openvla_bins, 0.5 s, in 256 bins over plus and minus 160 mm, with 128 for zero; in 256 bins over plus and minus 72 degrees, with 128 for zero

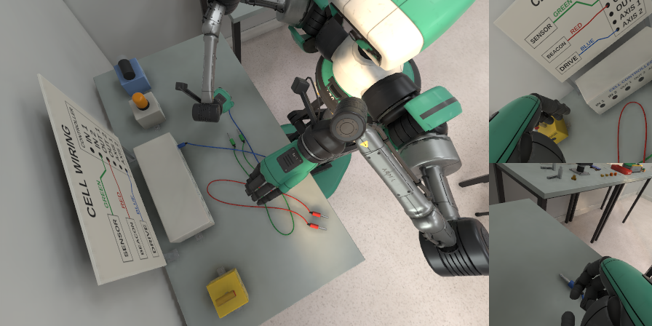R -114 -209 855, -30 9 95, 59 -77 26, 7, tips 18 31 106, 18 63 108, 6 43 74, -10 40 66, -21 39 60. L 63 28 537, 0 32 95, 88 -45 15, 96, tips 15 12 123, 21 -106 124, 4 -106 125, -13 -107 122, -28 -104 102. Base. Camera 814, 0 -32 -95

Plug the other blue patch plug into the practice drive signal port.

151 107 163 128 137 157 21 128 128 128 128 128 128 128 128 128 128 128 128 128 128 128 128 128 128 128 128 128 255 128 128 128 128 128 128 128 128 128 128 128 128 128 128 128 128 128 128
